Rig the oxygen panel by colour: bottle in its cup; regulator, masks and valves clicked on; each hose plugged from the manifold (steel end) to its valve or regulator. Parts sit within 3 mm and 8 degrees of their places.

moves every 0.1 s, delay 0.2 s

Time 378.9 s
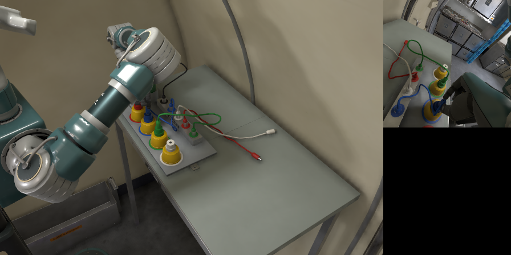C542 R463672464511599503528500404001t515535625i516557626m507543574r490540566l479539559e476600415

R497505498t501506499i500501499
R497507498t501505498i501493498
Rt501508497i502488497m500500498r500500498l500500498
Rm500500497r500500497
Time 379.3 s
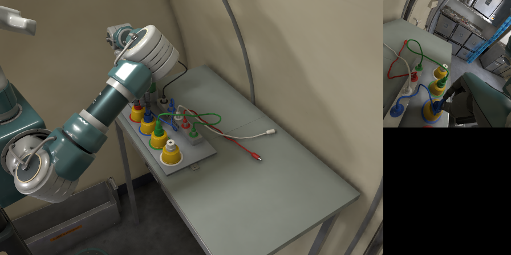C542 R463672463512599504528500404000t515539625i516558626m507543574r490540566l479539559e475599415

Rl500500497
Rm500500497r500501498
hold
hold
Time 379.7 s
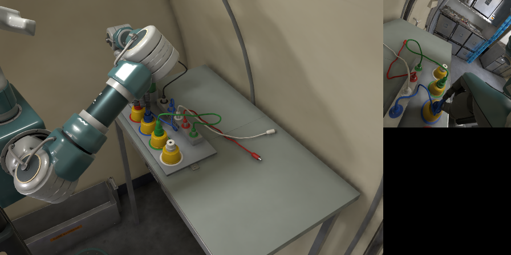C542 R463672463512599504528500404000t515538625i516556626m507544571r490540563l478539557e475599415

R497505502
R497507502
R497510502
R498513501
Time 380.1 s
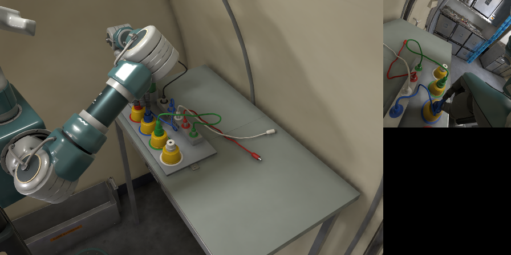C542 R463672463512599504528500404000t516538625i516556626m507544569r490541562l478539556e475599415

R498515501
R498518501
R498520501
R498518501
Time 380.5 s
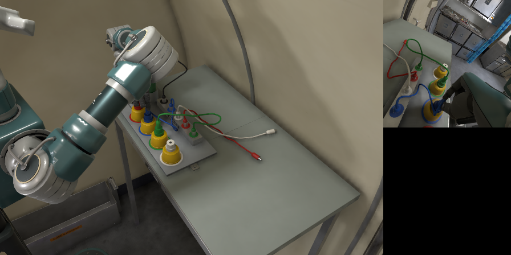C542 R463673463512599504528500404000t516537625i516556626m507544569r490541562l478539556e475600416

hold
R499514501
R499508501
R499502501
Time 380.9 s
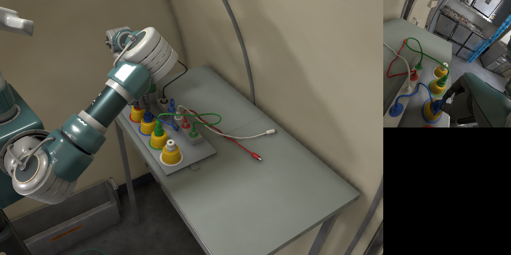C542 R462674463513599504528500404000t516536625i516556626m507544569r490541562l478539556e475600416

R499498501
R499496500
hold
Rm500500499r500500499l501501499
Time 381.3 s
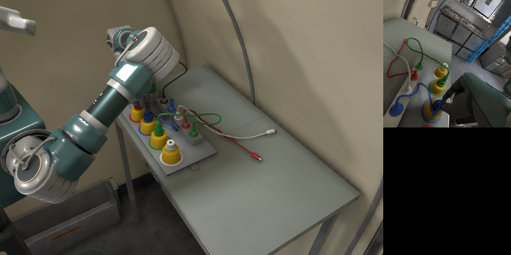C542 R463673463511599503528500404000t515537625i516556626m507544569r490541562l478539556e475600416

R498498500
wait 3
R498497500
hold
R498497501
